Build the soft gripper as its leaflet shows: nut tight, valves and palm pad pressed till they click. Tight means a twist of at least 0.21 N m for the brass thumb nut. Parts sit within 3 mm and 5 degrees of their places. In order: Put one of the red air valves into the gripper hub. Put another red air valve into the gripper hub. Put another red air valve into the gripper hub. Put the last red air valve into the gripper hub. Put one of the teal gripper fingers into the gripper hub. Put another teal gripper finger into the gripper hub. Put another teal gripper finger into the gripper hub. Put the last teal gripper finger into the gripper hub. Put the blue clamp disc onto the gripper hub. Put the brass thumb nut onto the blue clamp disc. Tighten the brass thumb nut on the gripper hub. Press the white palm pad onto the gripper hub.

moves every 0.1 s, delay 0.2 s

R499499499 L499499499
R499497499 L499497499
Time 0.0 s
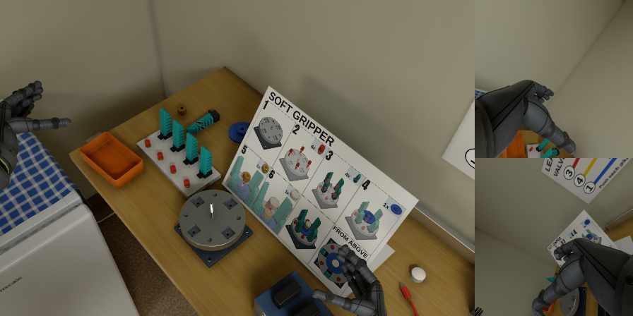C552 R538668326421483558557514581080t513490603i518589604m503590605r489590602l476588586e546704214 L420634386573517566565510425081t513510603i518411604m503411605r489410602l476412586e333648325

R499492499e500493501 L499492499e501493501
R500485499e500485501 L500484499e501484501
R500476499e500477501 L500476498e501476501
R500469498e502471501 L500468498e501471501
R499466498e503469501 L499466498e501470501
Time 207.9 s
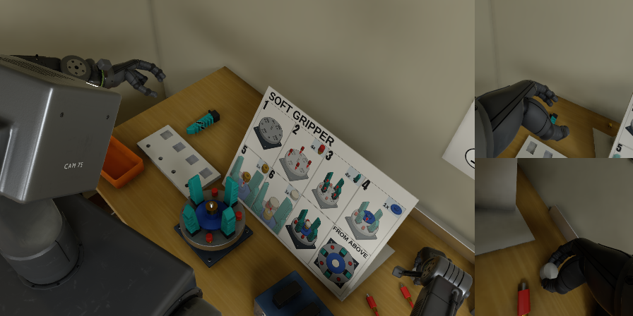C552 R603742359500600500541500591026t513520605i520559606m505559605r491534555l482533550e551680280 L451686456581557486483500401047t513490604i520431606m505431605r492466555l482467550e360631394

R500497499t502520494i499487497m499489497r500500498l501500498
R499486499r500500498
R500472499r500500498l500500498
R499454499r500500498l500500498
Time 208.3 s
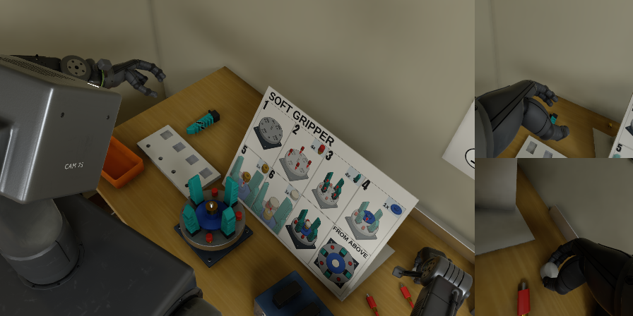C552 R603742359500600500541500591023t513522604i520558605m505558605r492533552l482533547e551680280 L451686456581557486483500401047t513490604i520431606m505431605r492466555l482467550e360631394

R500440499
R499430499i498489497r500500498l500501498
R500426499
R499424499
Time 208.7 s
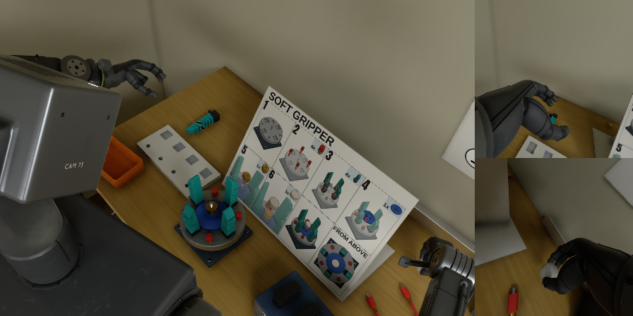C552 R603728359500600500541500591023t513522604i520557605m504558605r492533550l482533545e554677276 L451686456581557486483500401047t513490604i520431606m505431605r492466555l482467550e360631394

R500424498r500501499l500501499
R500426498
R499432499e516475501
R499445499e515476501
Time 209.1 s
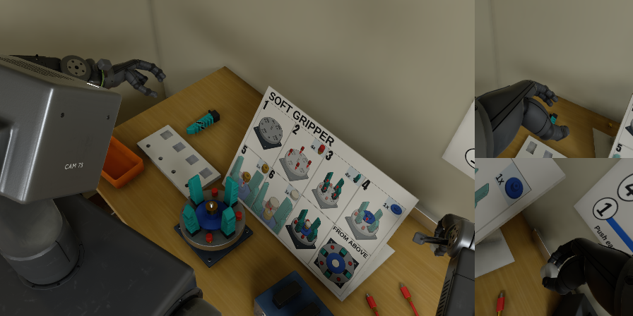C552 R603705359501600500541500591023t513522604i520557605m504558605r492534548l482535543e559671272 L451686456581557486483500401047t513490604i520431606m505431605r492466555l482467550e360631394

R499461499r500501499e512479500
R500478498
hold
hold
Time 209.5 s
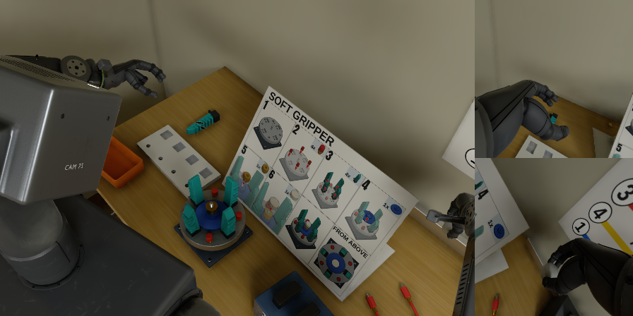C552 R603689359500600500541500591023t513522604i520557605m504558605r492534548l482535543e564663271 L451687456581557486483500401047t513490604i520431606m505431605r492466555l482467550e360631394

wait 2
R499499499r500501500
R496499503
R488498512
R475496526500499500500e501500518
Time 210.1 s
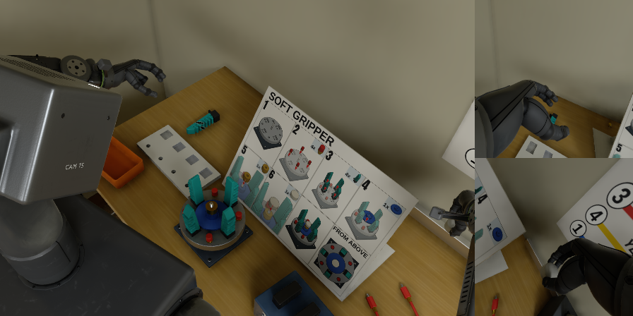C552 R603687359500600500541500591023t513522604i520557605m504558605r492535547l482535543e564662271 L451686456581557486483500401047t513490604i520431606m505431605r492466555l482467550e360631394

R459493541500498500500e502497528
R440489556500497500500e502494539
R421484568500495500500e500491552
R400478577501494500500e498484565
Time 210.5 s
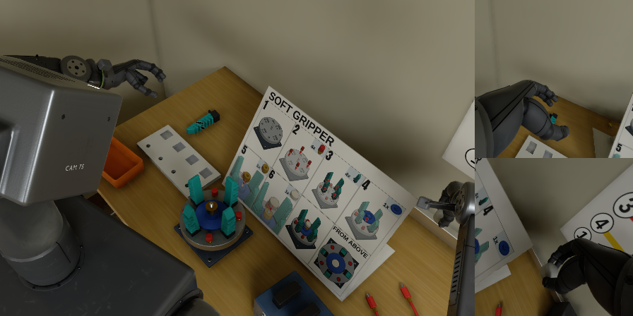C552 R597686365500600500540500591023t513522604i520557605m504558605r492536547l482535543e565662276 L451686455581557486483500401047t513490604i520431606m505431605r492466555l482467550e360631394

R379472579501493500500e494475576
R358467576501492500500e488464585
R333473568500490501500t519522496e479455591
R496500504500501498500i500499500m500494497 L495502504 B500500500
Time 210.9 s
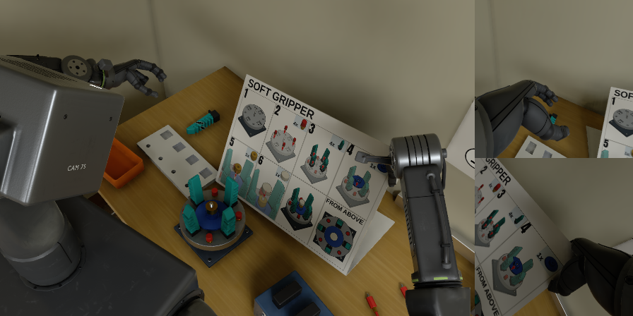C552 R573679386501600500536500593021t494520601i519551604m505557605r492536547l482535543e565657293 L452686455581557486483500401047t513490604i520431606m505431605r492466555l482467550e360631394

hold
R496499505
hold
hold
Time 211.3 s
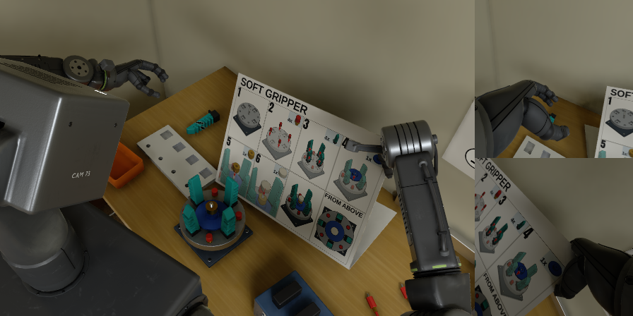C552 R571677387500600500535500593019t492521600i519548603m505556604r492536548l482535543e565655294 L452686455581557486483500401047t513490604i520431606m505431605r492466555l482467550e360631394

hold
R495504500
R495505500e501499497
R496507499e502498495
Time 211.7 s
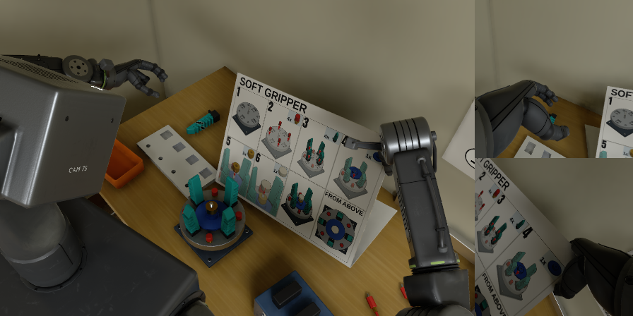C552 R571676388501600500536500593019t493521600i519549603m505556604r492536547l482535543e565655294 L452686455581557486483500401047t513490604i520431606m505431605r492466555l482467550e360631394

R497508497e503496493
R497508496t519521497e503497493
R497508497e503496493
R497508497e503496493
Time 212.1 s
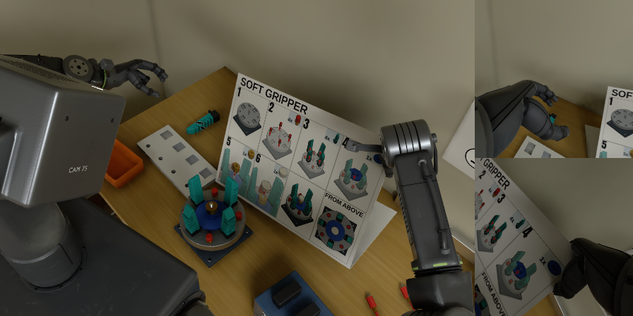C552 R572677387501600500536500593019t494521601i519549603m505556604r492536547l482535543e566654293 L452686455581557486483500401047t513490604i520431606m505431605r492466555l482467550e360631394

R498508497e503496493
R498508496t517521497e502497493
R498508496
R498508496
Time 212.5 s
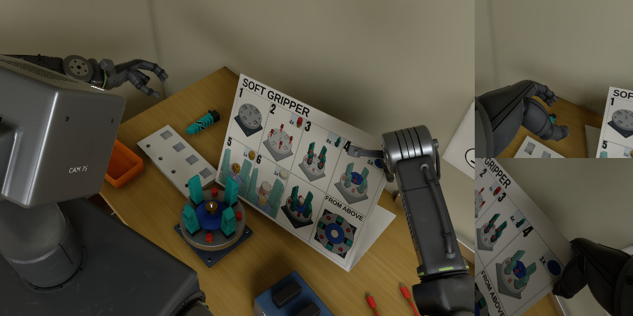C552 R572679385501600500536499593019t494521601i519549603m505556604r492536547l482535543e567652290 L452686455581557486483500401047t513490604i520431606m505431605r492466555l482467550e360631394

R498508496t515521497
R498509496
R498508496500500500500
R498508496t514520496
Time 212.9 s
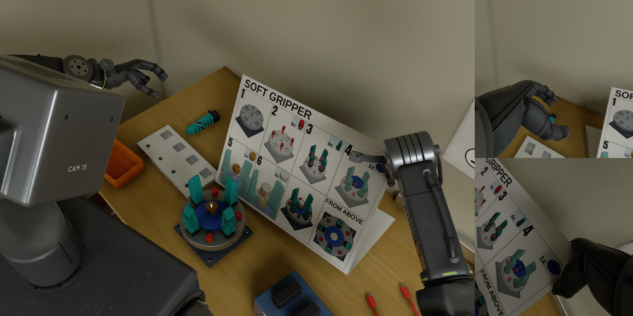C552 R573681384501600500536499593020t495521601i519550604m505556604r492536547l482535543e568652288 L452686455581557486483500401047t513490604i520431606m505431605r492466555l482467550e360631394

R498508496
R498508496
R498508496t512520496
R498508496
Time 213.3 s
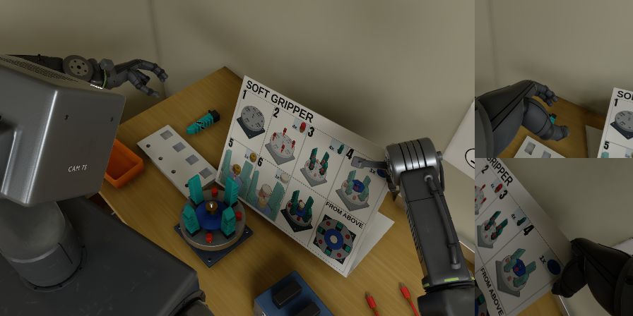C552 R574683382500600500536499593020t496521601i519550604m505557604r492536547l482535543e568652286 L452686455581557486483500401047t513490604i520431606m505431605r492466555l482467550e360631394

R499508496
R499508496
R499507496t510519496
R498507496
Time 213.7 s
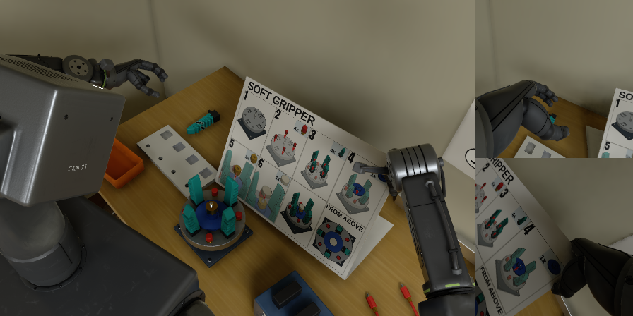C552 R575685381500600501536499593020t496521601i519550604m505557604r492536547l482535543e568653285 L452686455581557486483500401047t513490604i520431606m505431605r492466555l482467550e360631394

R499507496
R499508495
R499508495t508519496
R499508495
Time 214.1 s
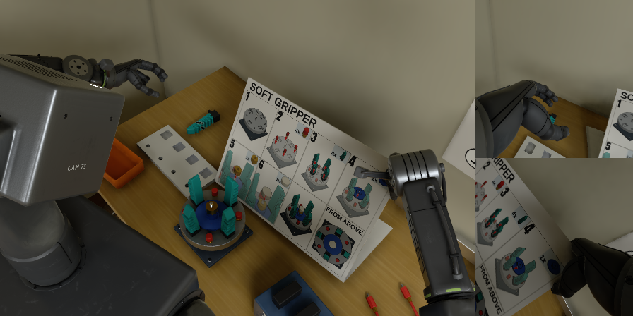C552 R575687380500600501536499593020t496521601i519550604m505557604r492536547l482535543e568653283 L452686455581557486483500401047t513490604i520431606m505431605r492466555l482467550e360631394

R499507495
R499507495
R500507495
R500507495
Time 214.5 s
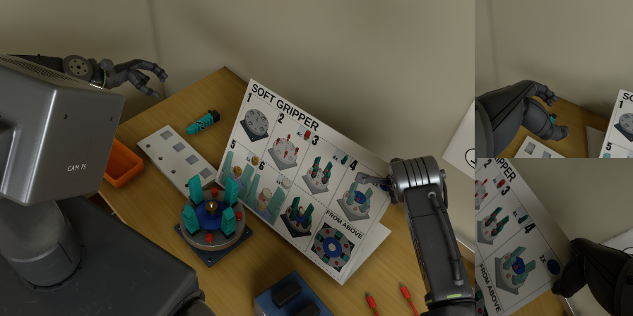C552 R576689378500600501536499593019t496522601i519551604m505557604r492536547l482535543e568654281 L452686455581557486483500401047t513490604i520431606m505431605r492466555l482467550e360631394

R500507495
R500507495
R500507495
R500507495
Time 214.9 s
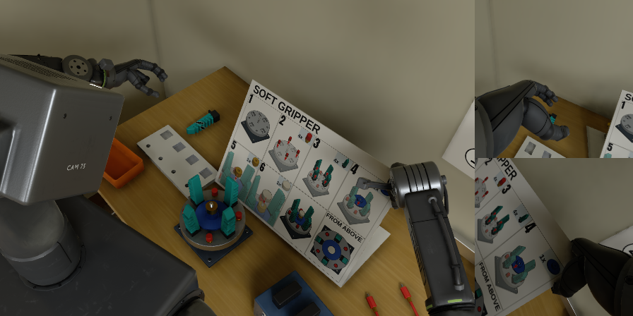C552 R577691377500600501536499593019t496522601i519551604m505557604r492536547l482535543e568654280 L452686455581557486483500401047t513490604i520431606m505431605r492466555l482467550e360631394

R500507495
R500507495
R500507495
R500507495
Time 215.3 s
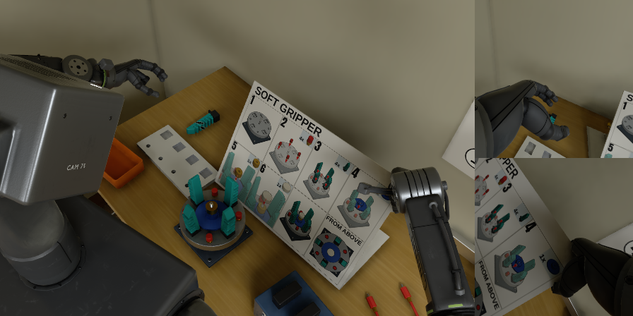C552 R577692376500600501536499593019t496522601i519551604m505558605r492536548l482535543e568654278 L452686455581557486483500401047t513490604i520431606m505431605r492466555l482467550e360631394

R500507495t507517496m501492497
R500507495
R500507495
R500506495
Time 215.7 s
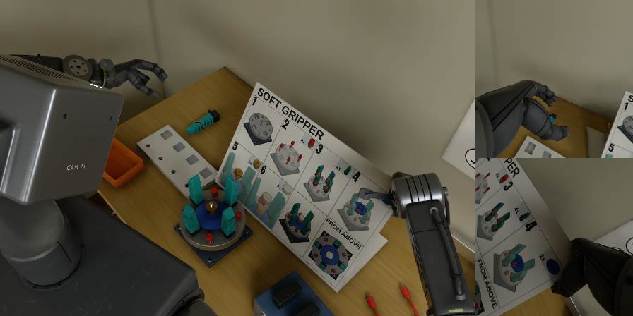C552 R578695374500600501536499593019t496522601i519551604m506558605r492536548l482535543e568655277 L452686455581557486483500401047t513490604i520431606m505431605r492466555l482467550e360631394

hold
hold
hold
R502504496
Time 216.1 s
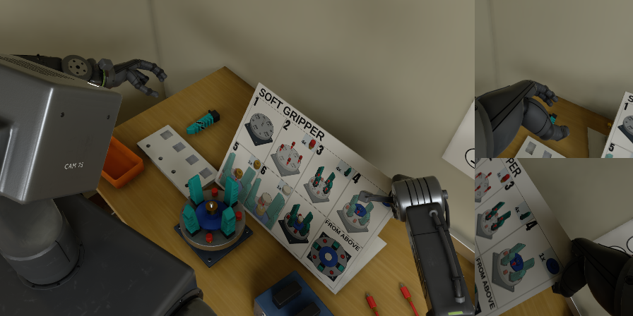C552 R578695374500600501536499593019t496523601i520551604m507558605r492536547l482535543e568655276 L451686456581557486483500401047t513490604i520431606m505431605r492466555l482467550e360631394

R503502496
R505501494
R507500492
R508500490
R509500489
R509500488
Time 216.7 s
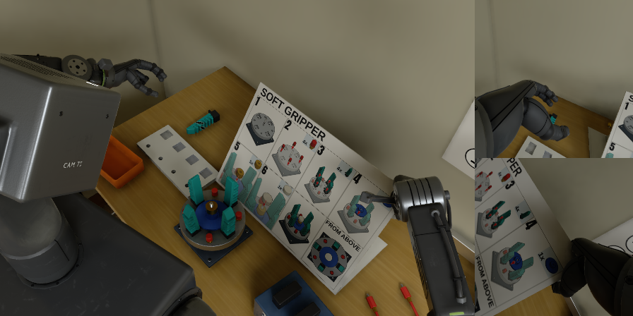C552 R579695373501600500536499593019t496523601i520551604m507558605r492536547l482535543e568654275 L451686456581557486483500401047t513490604i520431606m505431605r492466555l482467550e360631394

R509500489
R509500489
R509500489
R511500487t508518497i500493498m498489498
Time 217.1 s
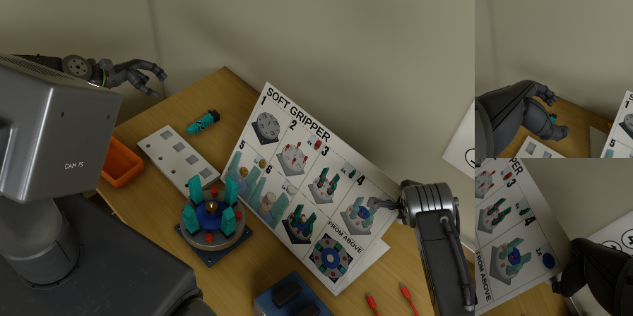C552 R582695370501600500536500593019t496523601i520551604m507558605r492536547l482535543e568654273 L451686456581557486483500401047t513490604i520431606m505431605r492466555l482467550e360631394

R512500484
R514500482
R514500481i498494498m499487495
R515499482t509515498i498496499m499489496
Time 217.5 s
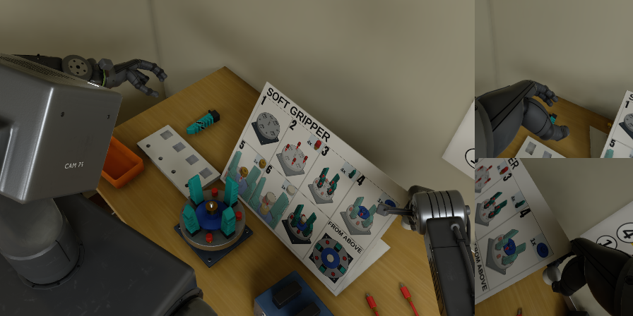C552 R585695366501600500536500593018t496524601i521551604m506558606r492536547l482535543e568652270 L451686456581557486483500401047t513490604i520431606m505431605r492466555l482467550e360631394

R513499483t510512498i499497499m499491496r499501499
R510499488t510512499m499491497
Rt509513498
hold
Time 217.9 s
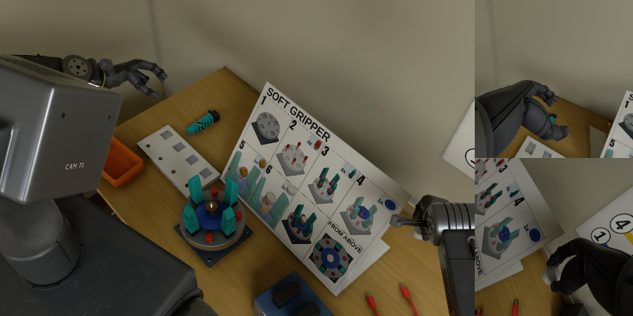C552 R590695361501600500536499593019t498523602i521552605m507558606r491536547l482535543e568650265 L451686455581557486483500401047t513490604i520431606m505431605r492466555l482467550e360631394

hold
Rt505515497
hold
R500501498t505516496i498494498
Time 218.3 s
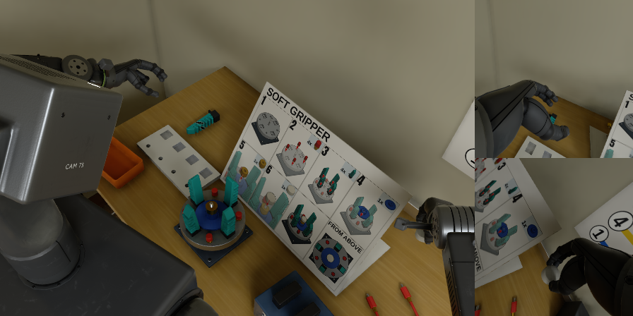C552 R591695360501600500536500593020t500522603i521553605m507558606r491536547l482535543e568650264 L451686456581557486483500401047t513490604i520431606m505431605r492466555l482467550e360631394

R504508498501500501500t505517496
R510518498503500502500m499490496
R517530498505500504500
R522539497506500505500t506517496
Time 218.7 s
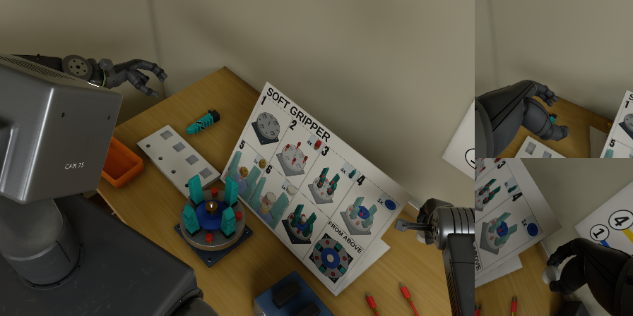C552 R591696360500600501536499593020t499523603i520552605m507558606r491536547l482535543e568650264 L451686456581557486483500401047t513490604i520431606m505431605r492466555l482467550e360631394

R523546497506500505500t505518495i499493498m499489496
R520549497506500505500t505520495i499492498
R515552497i499493498
R509554498t507519495
